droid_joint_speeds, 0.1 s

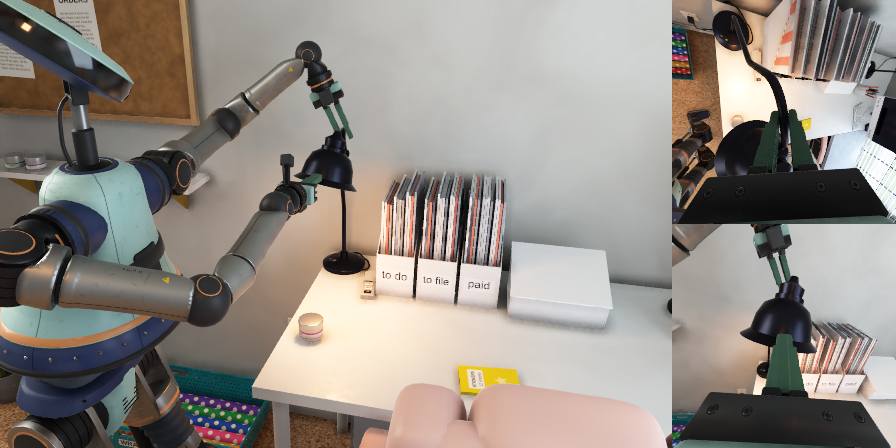R joints 69 -20 -76 73 -123 16 7, 352 395 435, 8 100 -5, 100 -8 1, 0. L joints 4 95 35 77 -92 104 90, 371 609 484, 41 5 -91, 89 21 41, 13. Torso joints 391. Camera 726 -875 892, -23 89 -40, 97 25 0

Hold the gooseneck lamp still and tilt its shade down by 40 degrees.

[0.04, -0.03, -0.19, -0.20, 0.29, -0.24, -0.19, 1.00, -0.01, 0.04, 0.00, -0.02, 0.04, 0.00, 0.00, 1.00, -0.011]
